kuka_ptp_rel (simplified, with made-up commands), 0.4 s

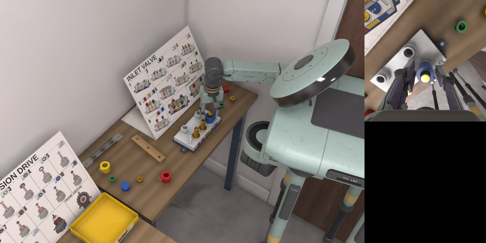R joints 109 99 -75 130 -73 95 -101, 485 -242 832, 0 0 -100, -84 -55 0, 44. Torso joints 549. Base. Camera 175 967 2178, 22 -63 -75, -94 -35 2

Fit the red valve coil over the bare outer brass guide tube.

PTP_REL {A1 -0.95, A2 3.38, A3 4.66, A4 -0.94, A5 5.45, A6 1.43, A7 6.29}
GRIP(52.3)
